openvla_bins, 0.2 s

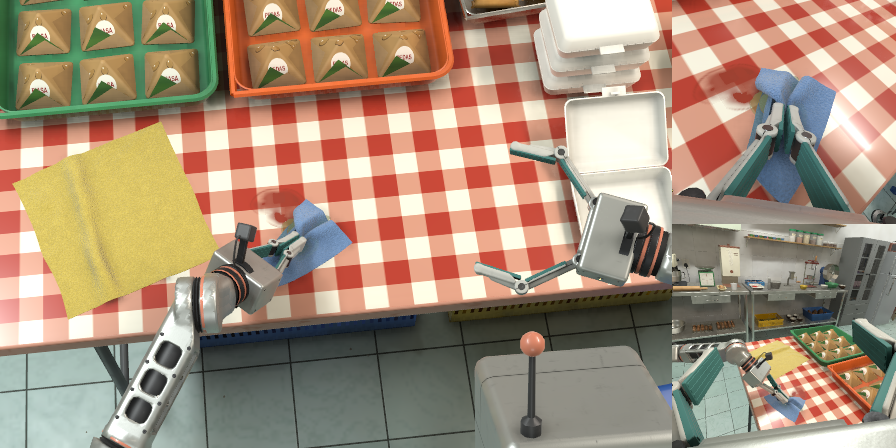R 194 -21 1390, -94 -27 20, 30 -95 10, 144. L -70 32 1833, 49 -32 81, 79 56 -25, 2. Camera 2469, 0 -41 -91

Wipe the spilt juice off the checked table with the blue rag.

128 128 128 128 128 128 255 114 119 132 129 127 126 2
